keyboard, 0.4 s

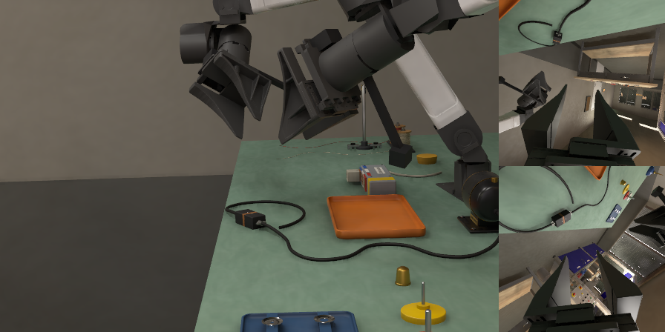R -8 178 1282, -9 59 -80, 59 -62 -52, 50. L 58 159 1026, -68 49 54, -64 -4 -77, 50. Camera 328, -1 19 98, 100 4 0

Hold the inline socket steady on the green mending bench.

R> a25 f50 s20 i8 q30 j25 L> a21 f52 w68 k4 e10 l4
